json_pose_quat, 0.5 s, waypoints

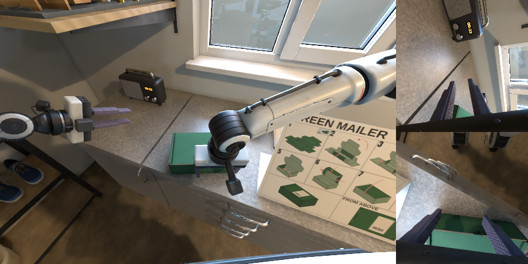R 362 -80 63, 18 -2 -98, 7 100 0, 98. L 568 231 164, 64 -61 -47, 34 -32 88, 30. Base. Head -5 47. Camera 149 -7 501, 68 -6 -73, -8 -100 0
{"right": {"position": [0.362, -0.080, 0.063], "rotation": [0.088, 0.036, 0.995, -0.005], "gripper": 0.098}, "left": {"position": [0.568, 0.231, 0.164], "rotation": [0.473, 0.787, 0.339, 0.204], "gripper": 0.030}, "base": [0.000, 0.000, 0.000], "head": [-0.082, 0.820]}

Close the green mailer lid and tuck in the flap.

{"right": {"position": [0.382, -0.079, 0.039], "rotation": [0.089, 0.022, 0.996, -0.004]}, "left": {"position": [0.569, 0.232, 0.165], "rotation": [0.473, 0.787, 0.340, 0.204]}}
